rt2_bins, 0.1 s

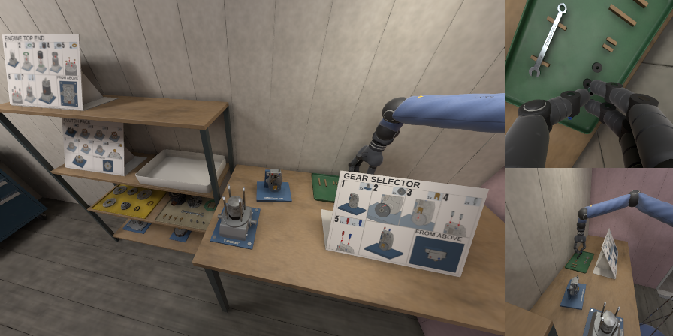R 903 -316 888, 3 9 -100, 86 50 7, 0, tips 0 -10 176, 15 11 178, -15 5 176. Base. Camera 141 17 1453, 76 21 -62, 27 -96 -1

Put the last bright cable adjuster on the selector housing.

0 128 128 128 128 128 128 255 128 128 128 128 128 128 128 128 128 128 128 128
